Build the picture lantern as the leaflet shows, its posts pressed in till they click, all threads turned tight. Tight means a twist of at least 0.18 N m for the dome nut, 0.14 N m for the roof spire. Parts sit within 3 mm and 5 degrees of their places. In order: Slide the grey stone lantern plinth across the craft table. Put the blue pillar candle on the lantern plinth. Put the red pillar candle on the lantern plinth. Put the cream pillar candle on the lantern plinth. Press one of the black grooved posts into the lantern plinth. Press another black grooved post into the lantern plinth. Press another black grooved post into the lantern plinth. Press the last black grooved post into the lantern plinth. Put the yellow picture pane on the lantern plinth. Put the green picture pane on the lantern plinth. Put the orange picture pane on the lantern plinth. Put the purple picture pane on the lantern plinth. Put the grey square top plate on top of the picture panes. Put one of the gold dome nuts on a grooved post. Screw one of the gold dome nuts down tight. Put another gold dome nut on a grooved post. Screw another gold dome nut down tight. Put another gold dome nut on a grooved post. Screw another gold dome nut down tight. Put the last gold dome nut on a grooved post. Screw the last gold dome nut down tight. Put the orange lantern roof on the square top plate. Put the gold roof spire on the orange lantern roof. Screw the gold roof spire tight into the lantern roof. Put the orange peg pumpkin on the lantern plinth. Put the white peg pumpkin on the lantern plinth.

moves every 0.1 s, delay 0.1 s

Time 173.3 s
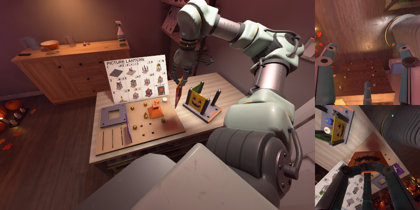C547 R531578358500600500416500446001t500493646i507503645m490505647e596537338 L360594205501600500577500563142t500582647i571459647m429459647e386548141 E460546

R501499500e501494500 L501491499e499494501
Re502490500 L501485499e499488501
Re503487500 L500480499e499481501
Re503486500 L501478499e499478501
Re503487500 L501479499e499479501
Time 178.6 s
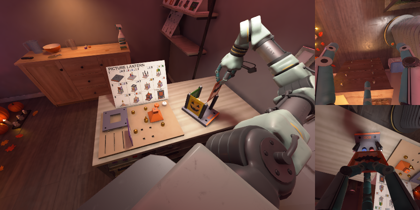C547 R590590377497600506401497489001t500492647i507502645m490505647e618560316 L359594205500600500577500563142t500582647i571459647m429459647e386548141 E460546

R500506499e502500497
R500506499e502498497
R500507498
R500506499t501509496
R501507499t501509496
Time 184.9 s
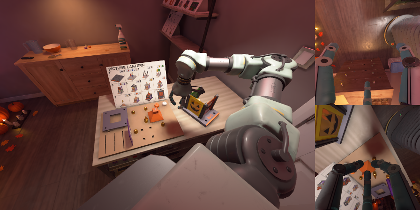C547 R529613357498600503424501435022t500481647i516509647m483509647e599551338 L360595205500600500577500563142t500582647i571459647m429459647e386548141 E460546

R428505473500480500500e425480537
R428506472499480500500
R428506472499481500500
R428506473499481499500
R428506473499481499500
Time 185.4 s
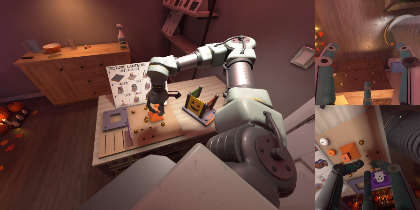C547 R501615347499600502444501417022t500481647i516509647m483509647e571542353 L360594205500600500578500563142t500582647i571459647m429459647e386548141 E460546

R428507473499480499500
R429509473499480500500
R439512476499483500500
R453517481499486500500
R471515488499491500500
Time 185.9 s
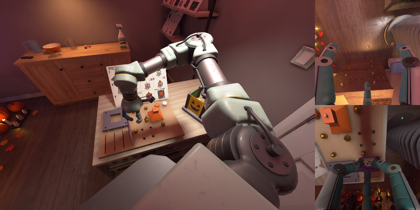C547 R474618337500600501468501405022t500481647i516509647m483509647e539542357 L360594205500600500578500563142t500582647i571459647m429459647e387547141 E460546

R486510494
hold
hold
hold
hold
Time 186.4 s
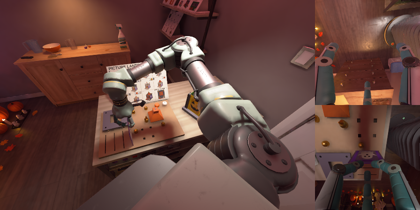C547 R466622335500600500475500403022t500481647i516509647m483509647e530545357 L360594205500600500578500563142t500582647i571459647m429459647e387547141 E460546

hold
hold
hold
R503499501
hold
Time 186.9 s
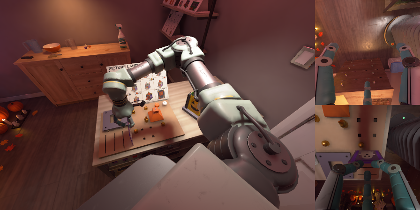C547 R466622335500600500475500403022t500481647i516509647m483509647e530545357 L360594205500600500577500563142t500582647i571459647m429459647e387547141 E460546

hold
hold
hold
R501510500
R501520500500500501500t500505500i496498500m504498500e497511501
R501526499t500506500i495497500
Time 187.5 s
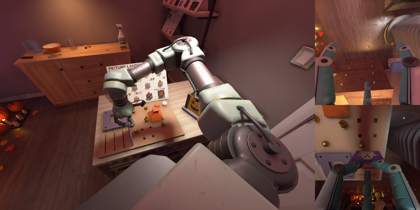C547 R466623335500600500475500403022t500481647i516509647m483509647e530545357 L360594205500600500577500563142t500582647i571459647m429459647e387547141 E460546

R502523500m504498500
R502516500t500506500i495497500m505497500
Rt500506500i495497500
Rt500506500i495497500m505497500
R501500499t500506500i495497500m501500500
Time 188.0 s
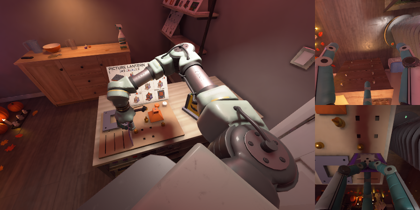C547 R466632335500600500475500403007t500490647i509505647m489506647e529550357 L360594205501600500577500563142t500582647i571459647m429459647e387547141 E460546

Rt500503499i498499499m502499499
Rt500505497i493497496m507496496
Rt500508494i489494492m513492492
Rt500511493i486492490m516491490
Rt500510494i487493491
hold
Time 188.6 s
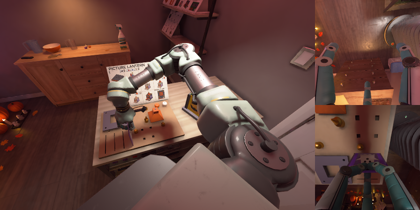C547 R466632335500600500475500403001t500493646i506503646m490506646e529550358 L360594205500600500577500563142t500582647i571459647m429459647e387547141 E460546

hold
R501485500
R502470501
R506450503500498500500
R512438505500496500500
R523434511500495500500
R534437517500494500500
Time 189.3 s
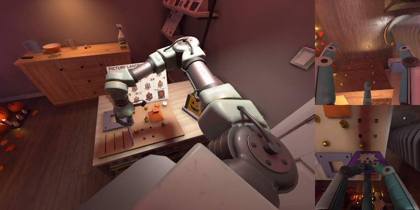C547 R467621335500600500477500403001t500493646i506503646m490506646e532543357 L360594205501600500577500563142t500582647i571459647m429459647e387547141 E460546

R547447524500494500500
R556459529500494500500
R563470532500495500500e568486490
R566478534500495499500
R568482534500494499500
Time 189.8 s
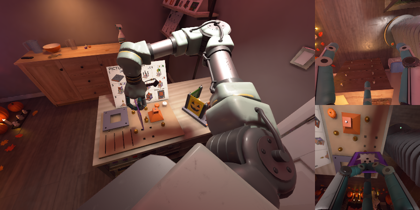C547 R484601344499600500484500401001t500493646i506503646m490506646e553532355 L360594205500600500577500563142t500582647i571459647m429459647e387547141 E460546

R568484535500494499500
R568485535500494500500
R568486535500495500500
R569486535500494500500
R569485536500494499500
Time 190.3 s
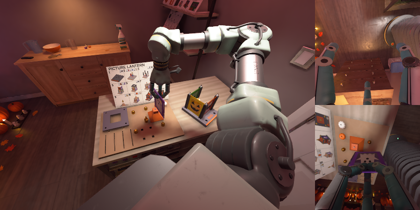C547 R509595357499600500492500400001t500493646i506503646m490506646e580534347 L360594205500600500577500563142t500582647i571459647m429459647e386547141 E460546

R568485536500494499500
R568485536500494499500
R568485535500495499500
R568485535501495499500
R568485535501495499500
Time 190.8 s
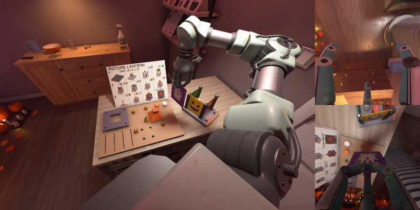C547 R535589371499600499500499400001t500493646i506503646m490506646e597541338 L360594205500600500577500563142t500582647i571459647m429459647e386547141 E460546

R568484536501494499500
R569484536500494499500
R569484536500494499500
R569485535500494499500
R568486535501495499500
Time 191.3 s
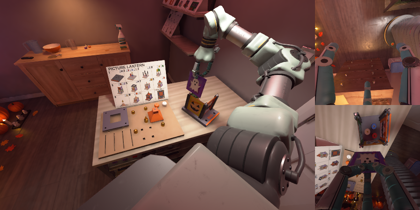C547 R562584385498600499507499400001t500493646i506503646m490506646e604547333 L359594205500600500577500563142t500582647i571459647m429459647e386548141 E460546

R568490535501495499500
R566495534501495498500
R554506527501495498500
R538515519501496498500
R521515510
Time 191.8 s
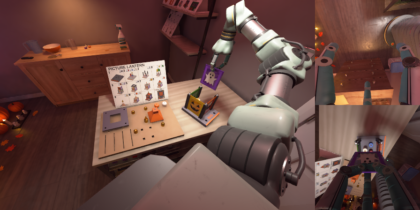C547 R587582397498600499514499401001t500493646i506503646m490506646e603545333 L359594205500600500577500563142t500582647i571459647m429459647e386548141 E460546

hold
R504502501
hold
hold
hold
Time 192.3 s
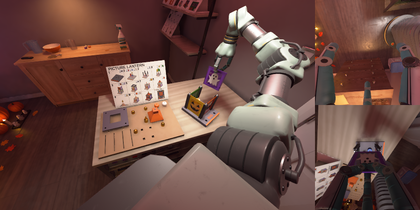C547 R592586400499600499516500401001t500493646i506503646m490506646e603546333 L359594205500600500577500563142t500582647i571459647m429459647e386548141 E460546

hold
hold
R499498498
hold
R499497497
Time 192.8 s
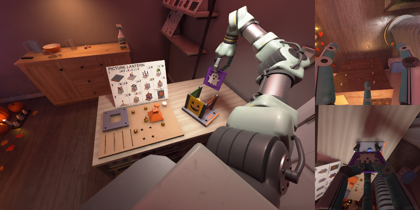C547 R592586400500600500516500401001t500493646i506503646m490506646e603546333 L359594205500600500577500563142t500582647i571459647m429459647e386548141 E460546

hold
hold
hold
hold
R501506500499501502500
R501512500497501504500
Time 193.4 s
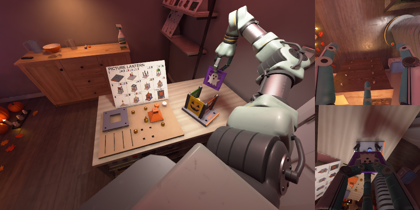C547 R592586400500600500516500401001t500493646i506503646m490506646e603546333 L359594205500600500577500563142t500582647i571459647m429459647e386548141 E460546

R502512500
hold
R501502499
hold
hold
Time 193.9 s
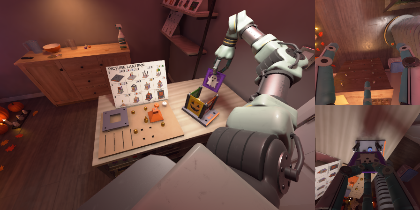C547 R592590400496600497515498401001t500493646i506503646m490506646e602546334 L359594205500600500577500563142t500582647i571459647m429459647e386548141 E460546

hold
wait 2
R500499499
R500501499
R500503499
R500505498
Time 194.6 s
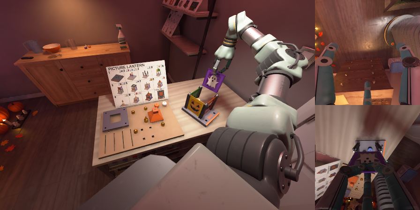C547 R592590400496600497515498401001t500493646i506503646m490506646e603547334 L359594205500600500577500563142t500582647i571459647m429459647e386548141 E460546

R500506498
R500507498
R500507498
R500506498
R500506498
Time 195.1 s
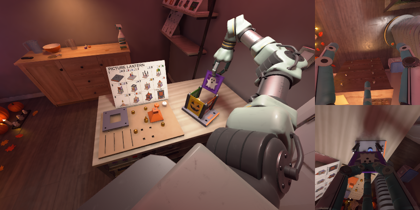C547 R592594400496600497515498401001t500493646i506503646m490506646e603548334 L359594205500600500577500563142t500582647i571459647m429459647e386548141 E460546

R501506499
R501506499
R501506499
R500505498
R500503498
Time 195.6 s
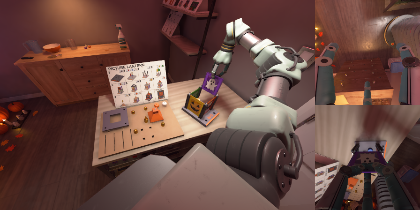C547 R592597400496600497515498401001t500493646i506503646m490506646e603549333 L359594205500600500577500563142t500582647i571459647m429459647e386548141 E460546

R500501498
hold
hold
R500511499
R500524499
R500537499
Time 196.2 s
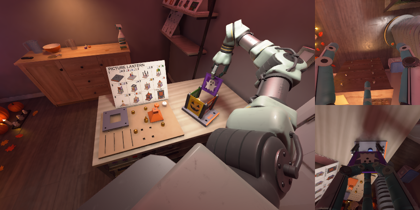C547 R592598400496600497515498401001t500493646i506503646m490506646e604550333 L359594205500600500577500563142t500582647i571459647m429459647e386548141 E460546

R501543499
R501545498
R501546498
R500543498
R500538498
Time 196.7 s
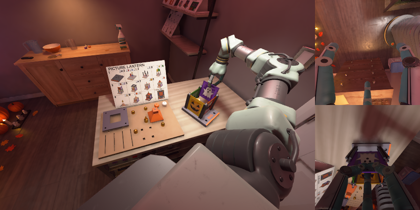C547 R592614400496600497515497401001t500493646i506503646m490506646e604553333 L359594205500600500577500563142t500582647i571459647m429459647e386548141 E460546

R500530499
R501521498
R500512499
hold
hold
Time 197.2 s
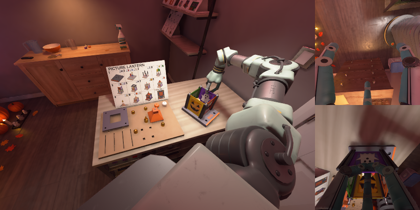C547 R592627400496600497515497401001t500493646i506503646m490506646e604555333 L359594205500600500577500563142t500582647i571459647m429459647e386548141 E460546

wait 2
Rt500505497i494497496m507496496
Rt500501500i499500500m501500500
Rt500498500i501501500m499501500
R500496498t500499500
R500485498t500498500i501501500m499500500
R499470498500501500500t500497500i502501500m498501500
R493451497500504500500t500486500i512507500m490506500
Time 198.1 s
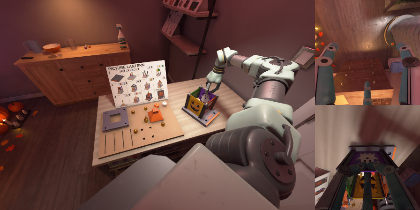C547 R592625400496600497515498401006t500490646i508504646m488507647e604555333 L359594205500600500577500563142t500582647i571459647m429459647e386548141 E460546

R485440494500508500500t500479499i520512500m483510500
R468443489500511499500t500473500i524515501m478513500
R452456484500513499500t500473500i525515501m476514500
R439478480500513499500t500479500i519511500m482510499
R432496478500513499500t500488500
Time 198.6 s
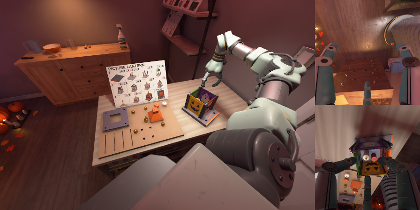C547 R582607398496600498504498400066t500458646i534520647m464521647e605553332 L359594205500600500577500563142t500582647i571459647m429459647e386548141 E460546

R429509476499513500500
R428516476499513500500
R428519476499513500500i501501500
R428520476500513500500
R429520476500513500500
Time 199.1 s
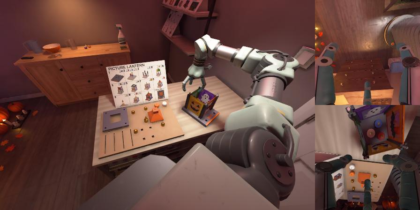C547 R555611390498600498487498401083t500450646i543525646m457525646e601551336 L360594205500600500577500563142t500582647i571459647m429459647e386548141 E460546

R429520476500513501500
R429520476500513501500
R428520476500513501500
R428520476500513500500
R428520476500513500500
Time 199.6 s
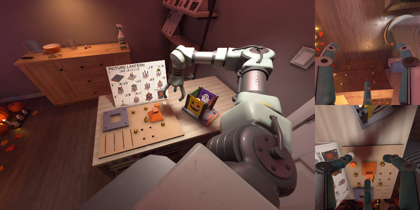C547 R527619382498600499470498405084t500450646i543525647m456525646e589549345 L360594205500600500577500563142t500582647i571459647m429459647e386547141 E460546

R429520477500513500500
R429520477500513500500
R429520477500513500500
R429520477500513500500
R429520477500513500500
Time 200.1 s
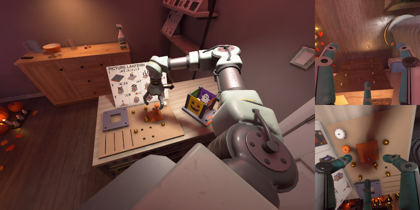C547 R499627373499600499454499411084t500450646i543525647m456525646e568551354 L360594205500600500577500563142t500582647i571459647m429459647e386547141 E460546

R429520477500513500500
R429521477501513500500
R429521477501512500500
R430522477501512500500
R432523478500512500500
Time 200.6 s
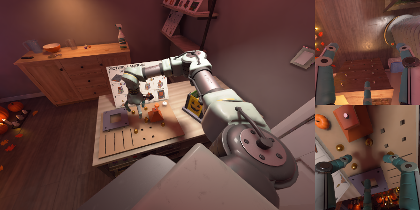C547 R471635365500600500439499420084t500450646i543525647m456525646e542557358 L360594205500600500577500563142t500582647i571459647m429459647e387547141 E460546

R445525482500511500500e440521489
R460525486501508501500e456519490
R478518492501505501500e474513493
R491510496e486508496
hold
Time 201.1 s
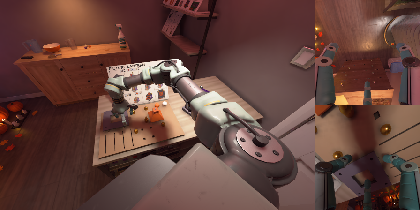C547 R453644360500600500430500428084t500450646i543525647m456525646e521564356 L360594205500600500577500563142t500582647i571459647m429459647e387547141 E460546

hold
hold
hold
hold
hold
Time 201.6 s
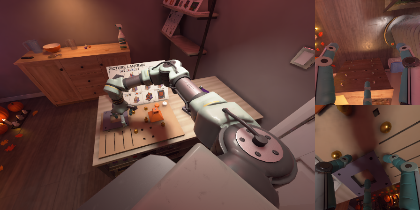C547 R452645360500600500430500429084t500450646i543525647m456525646e520565355 L360594205500600500577500563142t500582647i571459647m429459647e387547141 E460546

R502499500
R503499501
hold
hold
hold
hold
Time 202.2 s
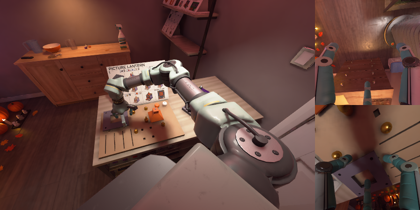C547 R452645360499600500430500429084t500450646i543525647m456525646e520565355 L360594205500600500577500563142t500582647i571459647m429459647e387547141 E460546

R501510500
R501520500t500504500i496498500m504498500
R501526500t500505500i496497500m505497500
R501523500t500505500i496497500
R502515499t500505500i496497500m504498500
Rt500505500i496498500m504498500
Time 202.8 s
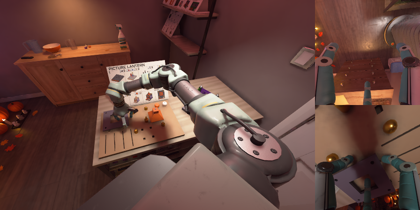C547 R452652360500600500430500429075t500455646i540523647m460523646e519569355 L360594205500600500577500563142t500582647i571459647m429459647e387547141 E460546

Rt500505500i496498500m504498500
Rt500505500i496498500m504498500
R501499500t500505500i496498500m504498500
Rt500505500i496498500m504498500
Rt500505500i499500500m504498500
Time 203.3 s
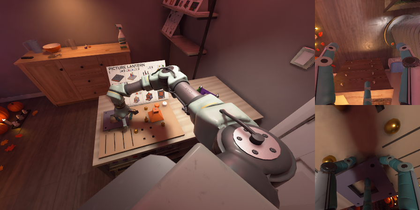C547 R452654360499600500430500429063t500462647i535520647m465520646e519570354 L360594205500600500577500563142t500582647i571459647m429459647e387547141 E460546

Rt500505500m504498500
Rt500505500m504498500
Rt500505500m504498500
Rt500505500m504498500
Rt500501500m501500500
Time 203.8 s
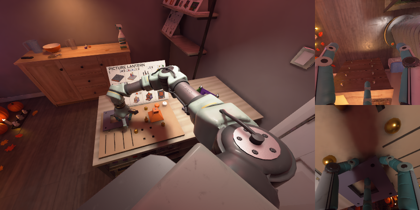C547 R452654360499600500430500429056t500470647i535520647m468518647e519570354 L360594205500600500577500563142t500582647i571459647m429459647e387547141 E460546

Rt500507497i489494497m510494497
Rt500514494i480488493m520489492
Rt500520492i473484490m527485489
Ri475486490m526486489
hold
Ri476487491
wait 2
R503485500
R506470501500499500500
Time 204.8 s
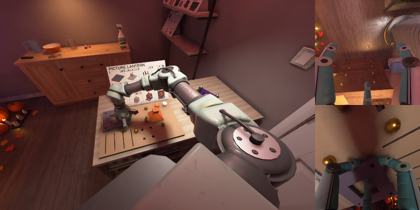C547 R452654360499600500430500429051t500471646i533518646m469518646e519571354 L360594205500600500577500563142t500582647i571459647m429459647e387547141 E460546

R518454504500497500500
R532446507500496500500i475489491m525485489
R549448510500495500500
R561455512500495500500
R569465514500494500500
